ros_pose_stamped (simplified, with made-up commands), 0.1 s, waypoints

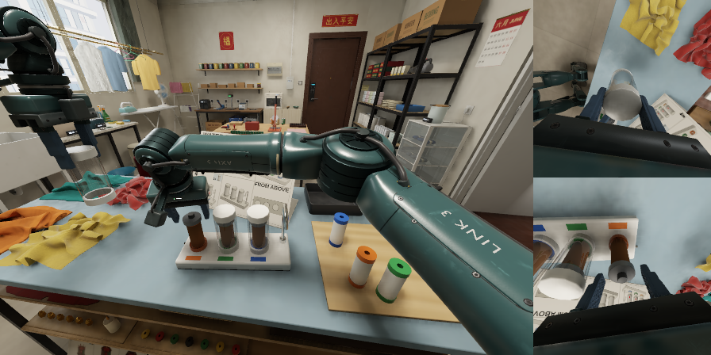R 493 150 138, 34 4 -94, -11 99 0, 63. L 510 353 297, -1 1 -100, 100 -5 -1, 55. Base. Head -5 28. Camera 120 -8 433, 88 -8 -46, -9 -100 0
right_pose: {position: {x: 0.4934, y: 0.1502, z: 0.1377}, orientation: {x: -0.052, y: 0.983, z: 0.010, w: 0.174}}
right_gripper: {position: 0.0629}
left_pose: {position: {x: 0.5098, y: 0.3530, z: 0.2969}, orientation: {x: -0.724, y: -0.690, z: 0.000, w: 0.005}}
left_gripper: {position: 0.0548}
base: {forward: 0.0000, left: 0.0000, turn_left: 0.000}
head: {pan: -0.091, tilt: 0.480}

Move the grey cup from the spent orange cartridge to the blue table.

right_pose: {position: {x: 0.4934, y: 0.1502, z: 0.1377}, orientation: {x: -0.051, y: 0.984, z: 0.014, w: 0.168}}
right_gripper: {position: 0.0245}
left_pose: {position: {x: 0.5096, y: 0.3521, z: 0.2982}, orientation: {x: -0.724, y: -0.690, z: 0.000, w: 0.005}}
left_gripper: {position: 0.0448}
base: {forward: -0.0002, left: 0.0002, turn_left: 0.001}
head: {pan: -0.083, tilt: 0.481}
